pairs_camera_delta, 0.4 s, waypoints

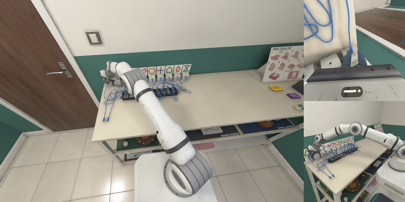R -385 -166 947, -50 32 81, -87 -24 -44, 19. Base. Camera 687, 0 -65 -76

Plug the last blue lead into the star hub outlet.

position x=+20 y=+37 z=-84 rotation rx=-16.9 ry=+5.0 rz=-8.5 | base forward=+0 left=+0 turn_left=+0.0
